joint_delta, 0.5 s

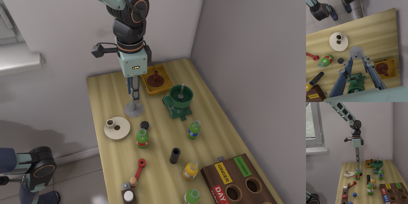R joints 11 45 19 97 -21 41 30, 552 29 82, 0 0 -100, 18 98 0, 34. Torso joints 301. Camera 393 -346 571, 32 52 -79, 88 -48 4

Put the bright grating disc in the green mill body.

R496510495500496489503500
